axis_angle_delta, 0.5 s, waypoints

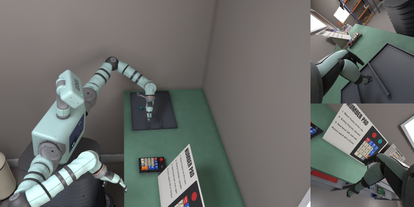R 420 -281 224, 0 0 -100, 100 0 0, 81, tips 13 -10 103, 18 89 104, 3 90 105. L 426 382 59, 2 -6 -100, -29 95 -6, 25, tips 13 -13 104, 13 -65 106, 5 -36 62. Camera 723 -985 1331, -14 76 -63, 98 21 3

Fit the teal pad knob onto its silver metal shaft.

right position: 0.0 0.0 0.0; rotation: 0.02 0.13 -0.99 0.1; thumb: 0.0 0.0 0.0
left position: -8.5 13.4 -0.2; rotation: -0.26 0.96 -0.10 0.1; thumb: 0.0 0.0 0.0; index: 0.0 0.1 0.0; middle: 0.0 0.0 0.0
